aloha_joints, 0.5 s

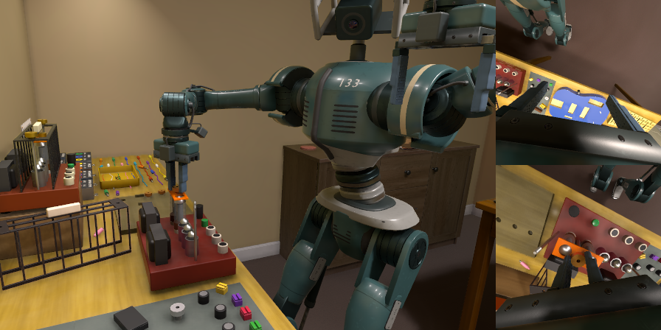R joints 82 50 -83 110 -95 93 -148, 433 -204 153, 0 0 -100, -47 88 0, 25. L joints 23 126 11 122 -42 99 -148, 252 332 408, 0 0 -100, 0 100 0, 110. Torso joints 416. Base. Camera 767 612 437, -54 -80 -25, -83 56 2
[0.399, 2.200, 0.194, 2.131, -0.727, 1.726, -2.578, 1.00, 1.431, 0.867, -1.447, 1.912, -1.650, 1.618, -2.592, 0.22, 0.416, 0.000, 0.000, 0.000]

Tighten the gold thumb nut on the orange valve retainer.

[0.398, 2.201, 0.195, 2.131, -0.726, 1.726, -2.578, 1.00, 1.406, 0.866, -1.416, 1.909, -1.661, 1.633, -1.822, 0.00, 0.416, 0.000, 0.000, 0.000]
